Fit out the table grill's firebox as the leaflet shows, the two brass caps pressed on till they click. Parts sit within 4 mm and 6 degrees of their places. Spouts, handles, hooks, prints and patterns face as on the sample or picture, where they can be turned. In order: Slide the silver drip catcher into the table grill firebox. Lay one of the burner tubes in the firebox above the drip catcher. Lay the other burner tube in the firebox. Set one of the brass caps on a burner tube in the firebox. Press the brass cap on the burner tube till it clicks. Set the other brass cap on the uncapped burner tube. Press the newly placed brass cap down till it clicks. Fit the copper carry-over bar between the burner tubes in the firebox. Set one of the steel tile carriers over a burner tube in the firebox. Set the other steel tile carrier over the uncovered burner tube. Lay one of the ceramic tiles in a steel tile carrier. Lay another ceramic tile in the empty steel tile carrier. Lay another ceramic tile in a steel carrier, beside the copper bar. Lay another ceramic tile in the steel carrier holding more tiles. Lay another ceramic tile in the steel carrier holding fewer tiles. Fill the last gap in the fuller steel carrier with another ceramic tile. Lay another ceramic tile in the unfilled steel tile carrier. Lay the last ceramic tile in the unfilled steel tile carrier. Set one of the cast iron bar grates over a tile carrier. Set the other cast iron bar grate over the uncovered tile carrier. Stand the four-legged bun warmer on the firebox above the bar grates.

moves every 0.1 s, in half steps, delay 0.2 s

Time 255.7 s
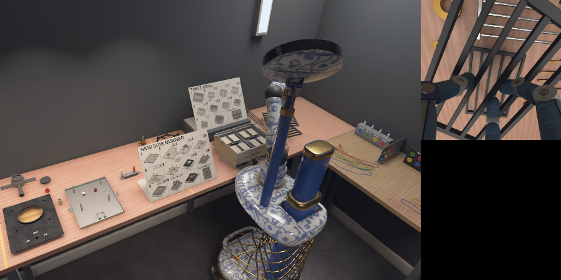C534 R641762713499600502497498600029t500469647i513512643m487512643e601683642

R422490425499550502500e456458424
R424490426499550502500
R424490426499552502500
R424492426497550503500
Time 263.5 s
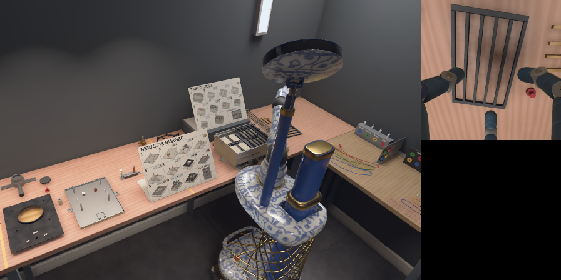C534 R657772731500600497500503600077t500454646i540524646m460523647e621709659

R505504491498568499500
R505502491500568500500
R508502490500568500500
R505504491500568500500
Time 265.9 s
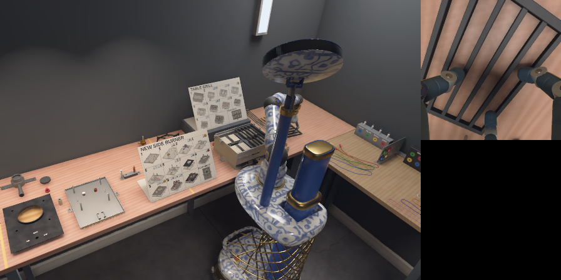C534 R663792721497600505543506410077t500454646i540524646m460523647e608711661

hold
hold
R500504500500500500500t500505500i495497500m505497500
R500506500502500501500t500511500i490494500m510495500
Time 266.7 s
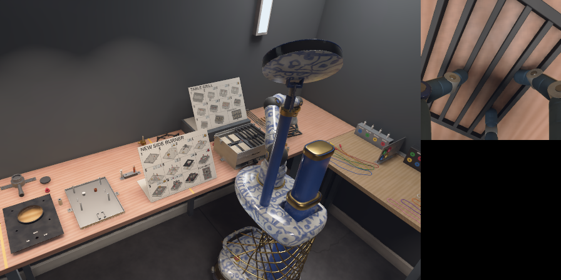C534 R663793721496600508543509410067t500459647i535521647m464522647e608711661

R501512498502498501500t500520494i477485491m524485491
R500512500502498501500t500527490i469480485m532480485
Ri474481487
Ri481482490m519482490
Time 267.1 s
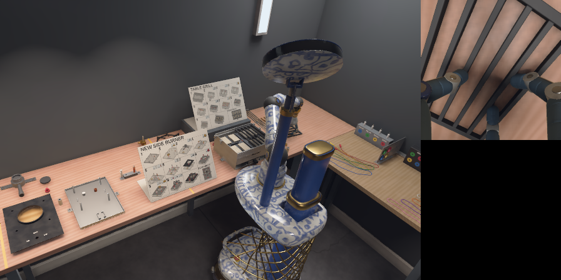C534 R663794721496599510543511410055t500459647i526520645m474520645e608710660

Ri489483492m511483492
Ri491484493m509484493
R500504500
R500490500e497502501
R500472500e496496499
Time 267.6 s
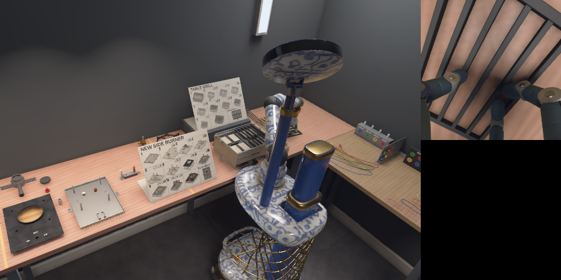C534 R663794721495599511543512410042t500458646i513519641m487518641e608709660

R500444500e498482493
R499422497500500500500
R497402497
R490392492500496500500
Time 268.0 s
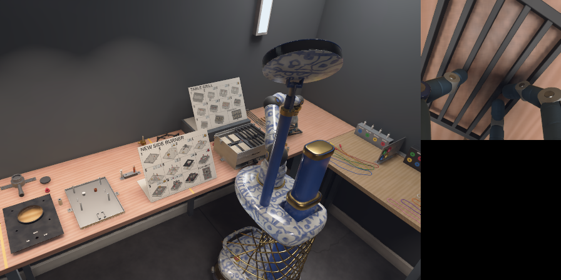C534 R663789721496599509543510410042t500458646i512519641m488519641e608708660

R474398478500484500500
R453414465502474501500
R430442451502464501500e440438452
R415468440500456500500
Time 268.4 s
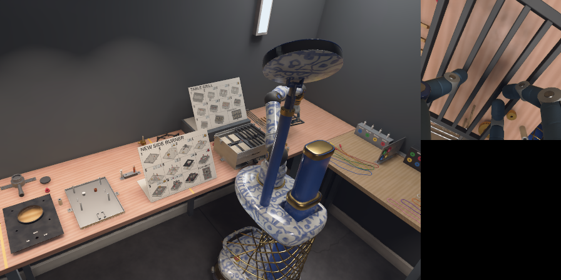C534 R660768719496600509548510413042t500458646i512519641m488519641e606698654

R409482433500452500500
R409486431500452500500
R409488431500452500500
R409490433500452500500
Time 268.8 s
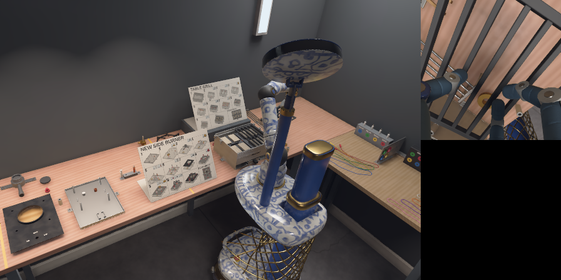C534 R645760709494600508569510428042t500458647i512519641m488519641e593685642

R409492431502452501500e473450413
R409494431502452501500
R409494431501452503500
R409494431499450502500
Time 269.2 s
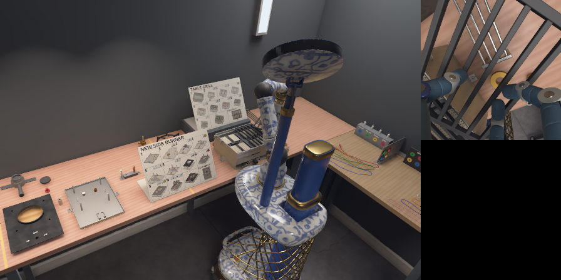C534 R624758692493600506591509461042t500458647i512519641m488519641e584673623

R409496433499452502500
R409498433501452503500
R411496434501452504500
R412496434501452504500
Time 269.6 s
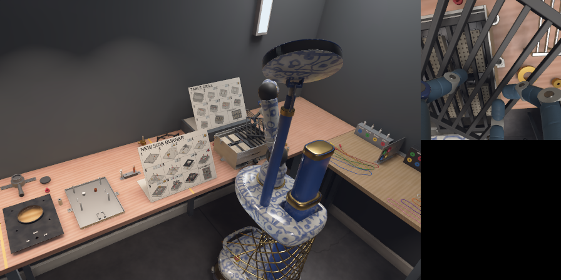C534 R604758678491600504600509495042t500458646i512519641m488519641e587664604

R414496437501454503500
R419496439501458503500
R433494448499466504500
R444494460499472504500
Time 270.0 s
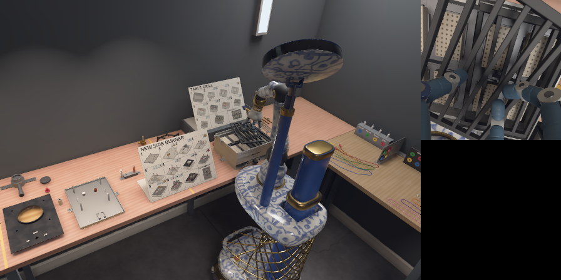C534 R584758664490600502595509531042t500458647i512519641m488519641e603659592

R457494471499478504500
R472496478499484504500
R487496489
R497496497
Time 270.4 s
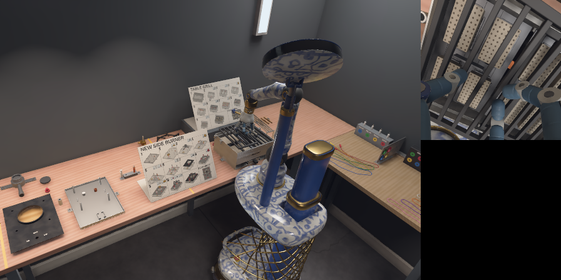C534 R572758655490599499586509550042t500458647i512519641m488519641e612659591

hold
hold
R505508491501500504500e524502504
R508520482500498506500e537504504
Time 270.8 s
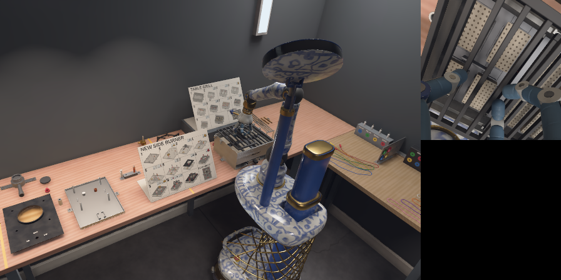C534 R570758653489599499584510554042t500458647i512519641m488519641e612659591

R506520481500498506500e525502502
R503516486e506502500
R501516492e489500502
R499516496496500499500e473498504
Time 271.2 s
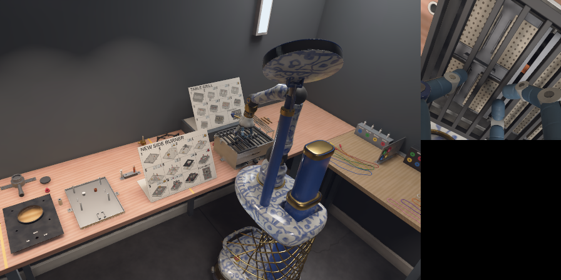C534 R571763650486599499583512555042t500458647i512519641m488519641e616659591

R501518498492500497500e442498502
R498520499491500495500i494485495m505485496e421500496
Re436502495
hold
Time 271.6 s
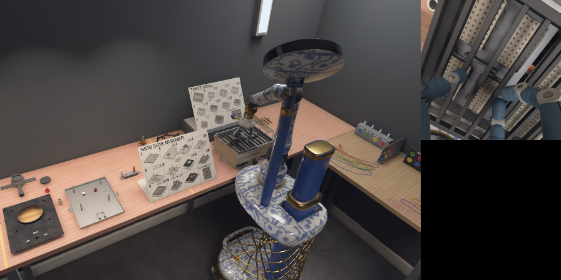C534 R571764649486599495583515554039t500457646i509517639m491518639e611658591

R500516500
hold
hold
R501508498
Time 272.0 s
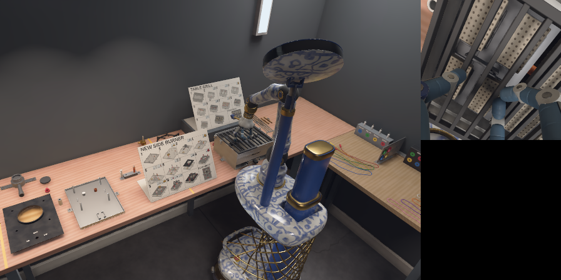C534 R570764650485599494583516554039t500456646i508517639m492517639e606658591

R501500498
R500496500502500494500e514502503
R500490500e518502504
Re513500504
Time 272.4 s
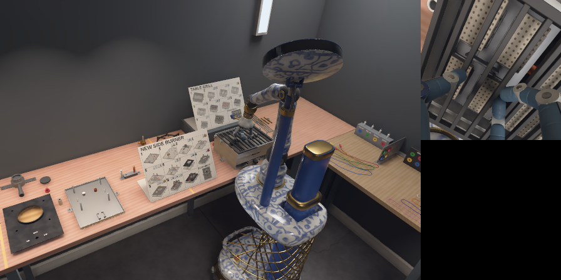C534 R570764649487599494583514554039t500457646i508517640m492517640e608658591

hold
hold
hold
R500496506502500501500
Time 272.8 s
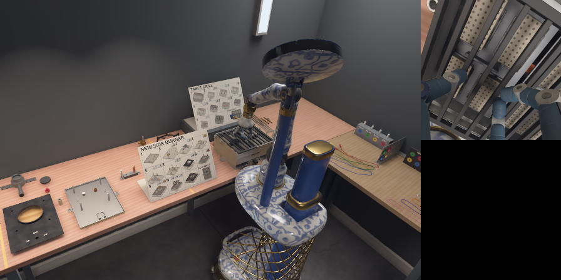C534 R570764649489599495583512554039t500457646i508518640m492518640e610659592

R499496510503500503500
R498498512505502504500
R498498512505502504500
R497498509503500503500
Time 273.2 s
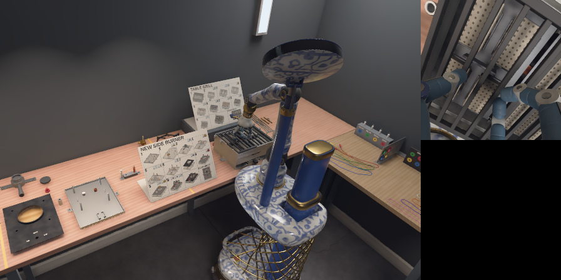C534 R570764651488599496583512554039t500457646i508518640m492518640e610658591

R497496508503500503500
R498500499
R499504491
R499508491497500501500
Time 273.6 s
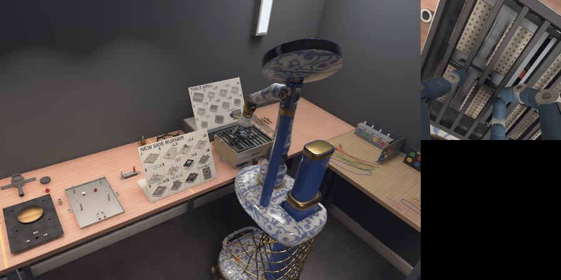C534 R569764653486599500584512554039t500457646i508518640m492518640e609658591

R501510498496500501500
R503510499492500497500
R500508500493500496500e399510487
R500504500494498498500e427510490
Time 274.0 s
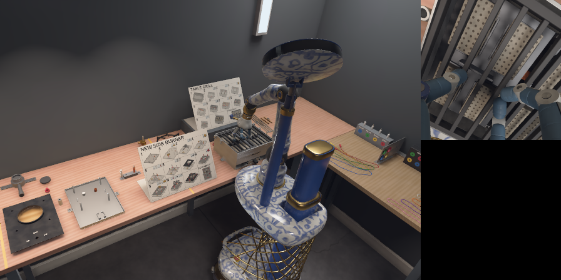C534 R569766652486599499584512553039t500457646i508518640m492518640e606658591

Re472506497
hold
hold
R500496500
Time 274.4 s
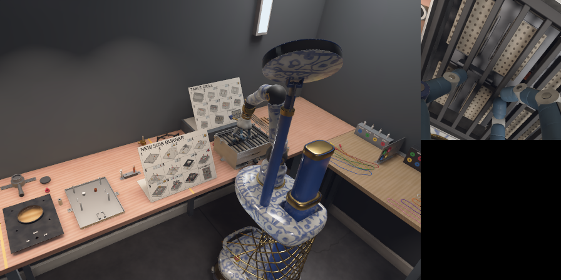C534 R569767652488599495584513553039t500457646i508518640m492518640e592660589

R500496500499500502500
hold
hold
R500500500500500500500i496487495m504487495
Rt500523494i500490498m499490498
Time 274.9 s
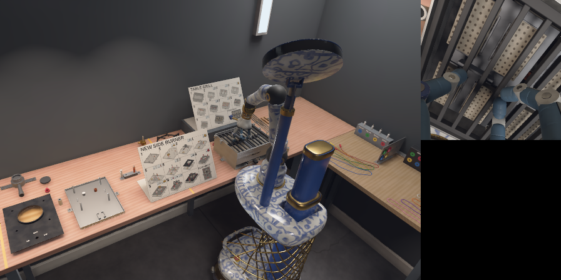C534 R569767652488599495584513553039t500457646i508518640m492518640e592660589

Rt500510498i514498504m485498504
Rt500497500i528506506m472505506
Rt500494500i532508506m468508506
Rt500493500i529509503m471509503
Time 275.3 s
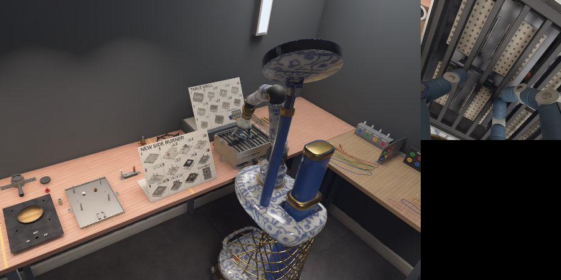C534 R569767652488599495584513553039t500458646i508518640m492518640e592660589

Ri514503501m485503501
Ri506500500
Rt500500501
R500486500501500498500t500501500i498499500m502499500
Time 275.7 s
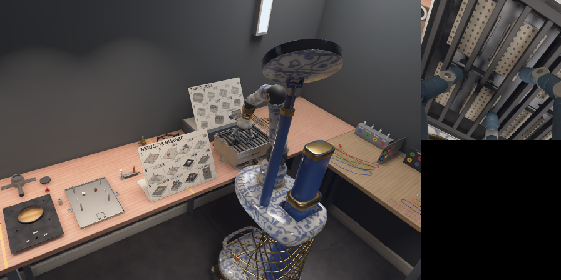C534 R569767652488599495584513553083t500451646i543526646m457526646e592660589

R501468503m503499500e530494491
R512454521501500498500t500501500m503499500e518496498
R523450544501502498500
R533464564501504496500
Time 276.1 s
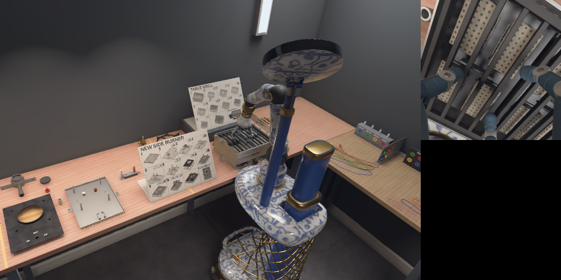C534 R569764652488599496584512553083t500452646i543525647m457524646e596659588

R541488577
R544504587499502496500
R547506592501504496500
R551506593501504496500
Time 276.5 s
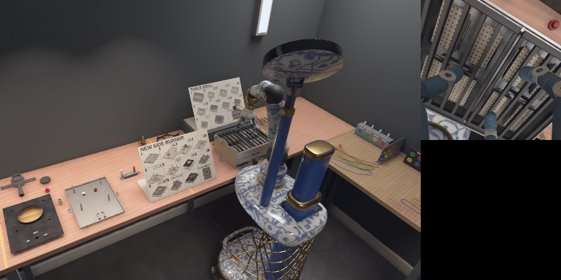C534 R576756665490599496585510552081t500452647i542524647m458524647e587661593

R553506594504504495500
R550506595504504495500
R551506593504504495500
R551508593503504497500
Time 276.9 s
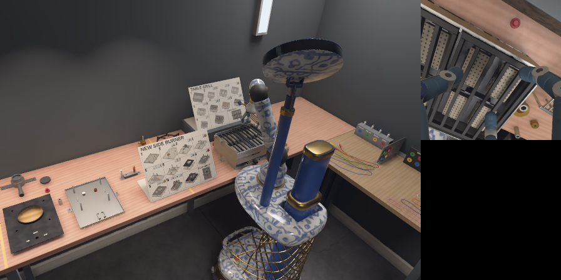C534 R587758685494600497586507550081t500452647i542524647m458524647e575670611

R551512593503504497500
R551514593506504496500
R551516593506504496500
R548516588504504495500
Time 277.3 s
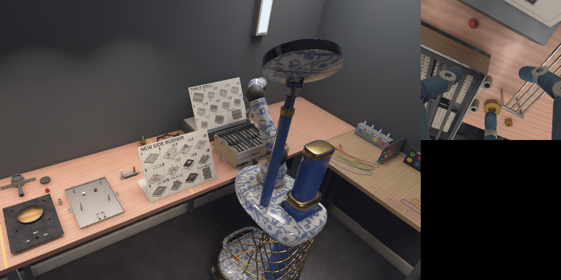C534 R598760705496600497587505548081t500452647i542524647m458524647e575681631

R546518581504504495500
R539518566
R526514549505500497500
R514506528
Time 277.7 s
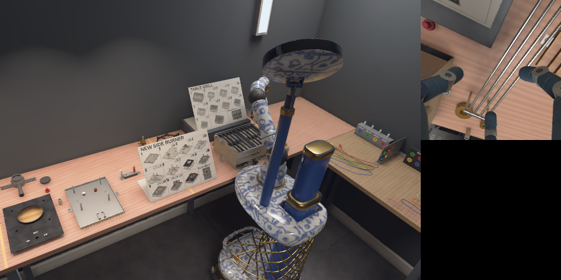C534 R608764724500600498589501546081t500452647i542524647m458524647e583695648

R505502510
R501498503
hold
hold
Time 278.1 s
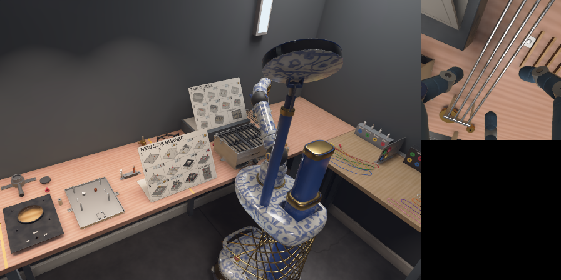C534 R612767731501600500588500547081t500452647i542524647m458524647e588700653

hold
hold
R500498500
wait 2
R500500500t500499500
R501512503t500497500i502501500m498502500
R503526503
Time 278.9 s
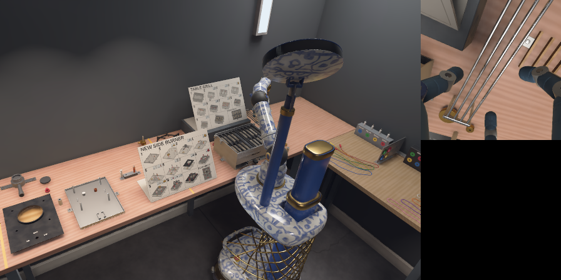C534 R612766731501600500589499547081t500452647i542524647m458524647e588700653

R503534503e495518509
R503534503t500499500e495518509
R501530503m499500500e496512507
R502526501e496508505
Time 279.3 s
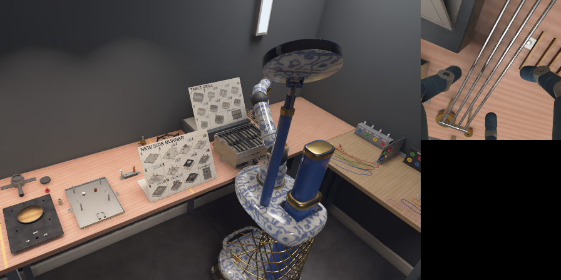C534 R613771732501600500589499547085t500450647i544525647m457525647e587702654

R500524500
R498520499
R498512499
hold
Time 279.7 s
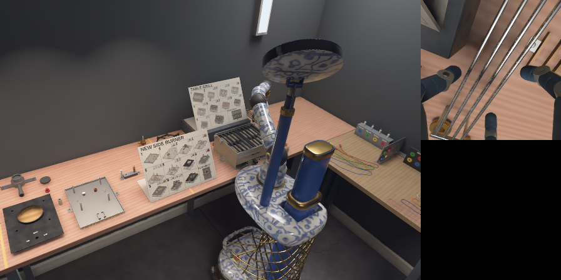C534 R613777732501600500589499546086t500449647i544525647m456525647e586704655

hold
hold
R500498500499500502500t500506500i495497500m505497500
Rt500511500i490494500m510494500
R502500501t500502500i497498500m503498500
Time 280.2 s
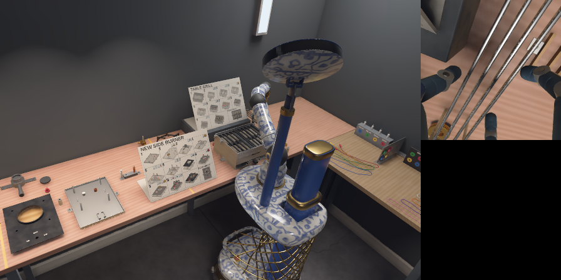C534 R613779732501600500589499546086t500449647i544525647m456525647e586705655

Rt500506499i492495499m508495499
Rt500508499i489494498m511494498
Rt500511498i488493497m512493497
Rt500512498m510493498
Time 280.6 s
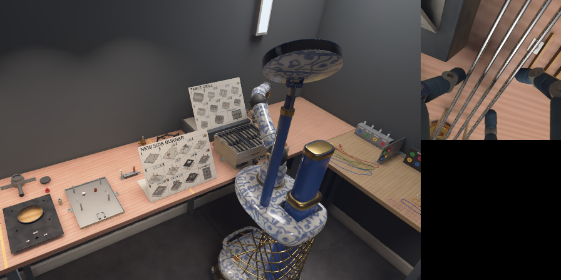C534 R613779732500600500589500547072t500455647i537521646m462522646e587705655

Rt500513498i493493498m508492498
R500488500t500512498i494492499m507492499
R500468500t500511498
R500442500
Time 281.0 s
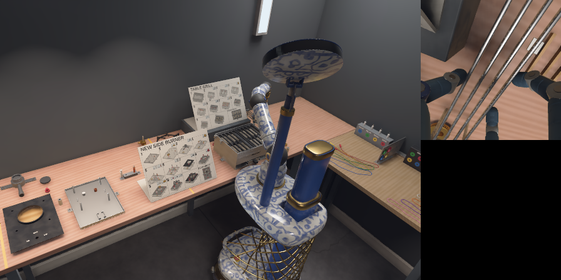C534 R613779732500600500589500546063t500458646i531520645m468521646e587705655

R501416498i494491498m506491498
R505400497500498500500
R512394496500494500500
R524396491500488500500
